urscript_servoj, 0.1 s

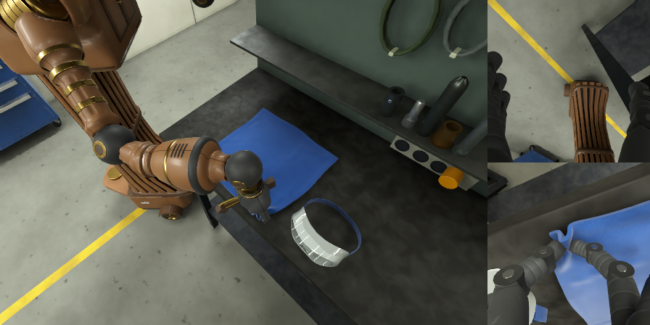R joints 30 42 67 -138 96 47, 582 -570 20, 12 6 -99, -48 88 0, 3, tips 0 -13 145, 23 102 129, 0 8 147, -23 99 132. L joints 53 0 62 0 -115 90, 699 237 113, 0 0 -100, 0 -100 0, 126, tips 0 76 145, 23 -74 147, 0 -74 147, -23 -74 147. Torso joints 835. Camera 590 -869 696, -7 56 -83, 100 2 -7
servoj([0.5297, 0.7318, 1.1638, -2.4162, 1.6815, 0.8126]) # right
rq_move(248) # right
set_thumb([0.000, -0.013, 0.145]) # right
set_index([0.023, 0.102, 0.129]) # right
set_middle([0.000, 0.008, 0.147]) # right
set_ring([-0.023, 0.099, 0.132]) # right
servoj([0.9320, 0.0000, 1.0771, -0.0004, -2.0093, 1.5707]) # left
rq_move(0) # left
set_thumb([0.000, 0.076, 0.145]) # left
set_index([0.023, -0.074, 0.147]) # left
set_middle([0.000, -0.074, 0.147]) # left
set_ring([-0.023, -0.074, 0.147]) # left
set_torso([0.835])

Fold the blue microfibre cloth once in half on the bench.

servoj([0.5006, 0.7624, 1.2526, -2.3706, 1.7219, 0.8697]) # right
rq_move(255) # right
set_thumb([0.000, -0.001, 0.141]) # right
set_index([0.023, 0.096, 0.134]) # right
set_middle([0.000, -0.007, 0.140]) # right
set_ring([-0.023, 0.096, 0.135]) # right
servoj([0.9266, 0.0001, 1.0911, 0.0000, -2.0165, 1.5704]) # left
